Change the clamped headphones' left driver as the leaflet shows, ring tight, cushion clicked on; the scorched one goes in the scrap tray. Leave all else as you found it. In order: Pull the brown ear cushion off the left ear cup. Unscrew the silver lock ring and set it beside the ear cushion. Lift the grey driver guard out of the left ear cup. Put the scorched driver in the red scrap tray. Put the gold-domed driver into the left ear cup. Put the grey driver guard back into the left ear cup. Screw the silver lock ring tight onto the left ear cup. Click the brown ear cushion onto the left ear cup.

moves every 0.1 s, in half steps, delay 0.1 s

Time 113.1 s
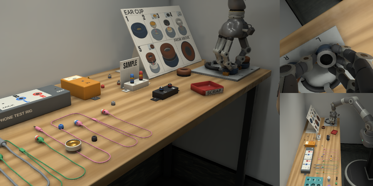C520 R595565527500600500417500444045t500465675i530521679m500534678r470516677e602451439

R500500500500422500500
R500498500500446500500
R500494500500474500500
R500490500t500510497i500492497m500493498r500500501
Ri500491497
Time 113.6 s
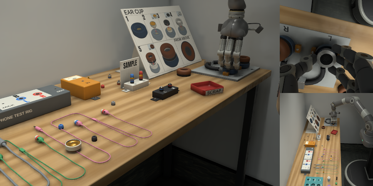C520 R595565527500600499449499414045t500465675i530518678m500534678r470516677e605452439

Rt500511497m500491498r500499499
Ri500496499r500497498
R500500500t500509498r500497499
R498490499500502500500
R492470500500506500500
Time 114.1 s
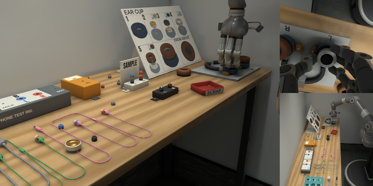C520 R595564527500600500448500414045t500466675i530518678m500534678r470517677e605451439

R474458503500518500500
R439468504500542500500
R413484506500566500500t500511497m500490498r500497499
R403494507499580498500t500512497i500495499m500489498r500496499
R403498507499586498500t500514497m500488498
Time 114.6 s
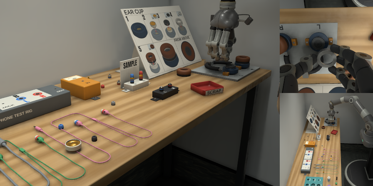C520 R580557528500600500419500441045t500466675i530518678m500534678r470517677e593449439

R405500506500588500500
R405502506500588500500r500496498
R405508508500582500500i500494498
R415518506502570499500
R443536505502548499500
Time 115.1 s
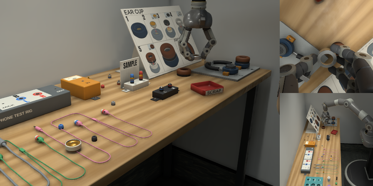C520 R554558530500600499402500519045t500466675i530518678m500534678r470516677e574456440

R474546503501526502500
R492542502501510502500
R500526500t500508498i500497499m500493498r500497499
R499510498t500501500i500499500m500499500r500499500
R500504500t500499500i500501500m500501500r500501500
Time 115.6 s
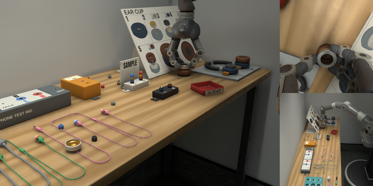C520 R548567531500600500407500536045t500466676i530518678m500535678r470516677e571462442

R500502500t500498500i500503500m500503500r500503500
Rt500497500i500504500m500504500r500504500
Rt500494500i500509500m500506500r500510501
Rt500489500i500522499m500508500r500518501
R500492500t500492500i500519500m500505500r500524501
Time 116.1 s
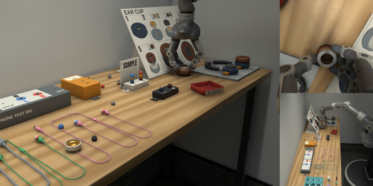C520 R548568531500600500407500536059t500459676i530528678m500541678r470526678e571462442

R500468500t500497500i500513500m500500499r500515500
R500446500t500501500i500504500m500497500r500507500
R500440500
R499452498r500499500
R500476500
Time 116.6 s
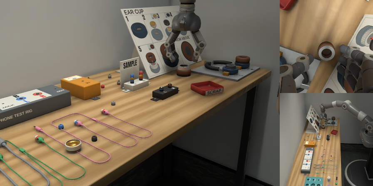C520 R548556531500600500407500536061t500456676i530540678m500541678r470541678e572455439

hold
R500500500
hold
hold
hold
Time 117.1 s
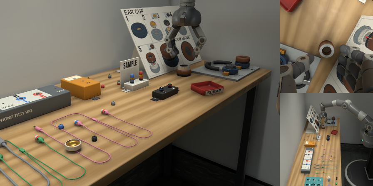C520 R548555531500600500407500536061t500457676i530540678m500541678r470540678e572455439

Rt500496502i500507501m500504501r500507502
Rt500483505i500529503m500518504r500529503
Rt500468504i500555496m500532503r500556496
Rt500458499i500568483m500536500r500568483
Rt500464495i500547482m500533496r500547482
Rt500478495i500530482r500531481
